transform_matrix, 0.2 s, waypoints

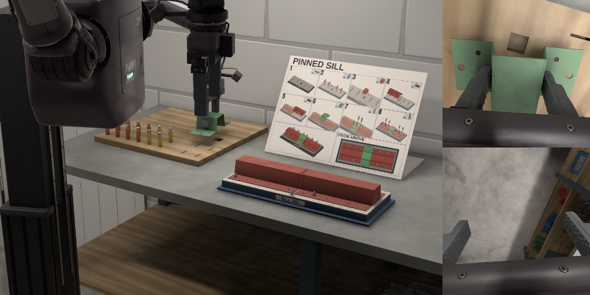R 349 -272 400, 0 0 -100, 0 100 0, 110. L 175 619 77, 0 0 -100, -25 -97 0, 57. Base. Camera 593 -1474 746, -17 93 -33, 98 18 -1
right matrix: -1.000 0.000 -0.003 0.349 0.000 1.000 0.000 -0.272 0.003 0.000 -1.000 0.400; gripper: 0.110
left matrix: 0.967 -0.254 0.002 0.175 -0.254 -0.967 0.005 0.619 0.000 -0.005 -1.000 0.077; gripper: 0.057
base: 0.000 0.000 0.000

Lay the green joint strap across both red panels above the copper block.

right matrix: -1.000 0.000 -0.001 0.349 0.000 1.000 0.001 -0.272 0.001 0.001 -1.000 0.401
left matrix: 0.963 -0.269 0.001 0.205 -0.269 -0.963 0.002 0.574 0.000 -0.002 -1.000 0.086; gripper: 0.047
